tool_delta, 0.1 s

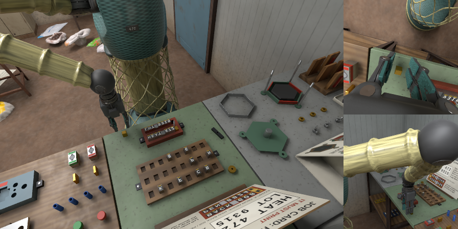R -264 625 494, 0 100 0, 94 0 35, 38. Base. Camera 1529, -5 76 65, 100 6 0

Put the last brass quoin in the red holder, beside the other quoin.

R499500501500501500500 B500500500
